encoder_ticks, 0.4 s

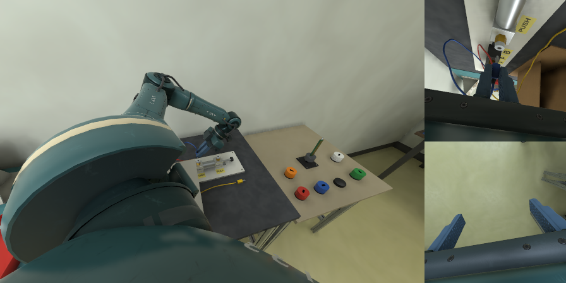R joints 109 -5 78 109 68 96 73, 275 -511 358, 0 0 -100, 0 100 0, 110. L joints 95 67 -126 90 -85 104 2, 291 479 124, -67 23 -70, -32 -95 0, 13. Torso joints 489. Base. Head 55 41. Camera 78 69 586, 44 62 -65, 82 -57 0
3283,1989,2938,3287,2823,3142,2880,110,3134,2814,612,3076,1076,3232,2076,13,489,0,0,2048,2674,2510

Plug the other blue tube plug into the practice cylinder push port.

3282,1990,2938,3287,2823,3142,2880,110,3104,2798,611,3057,1076,3204,2074,0,489,0,0,2048,2673,2510
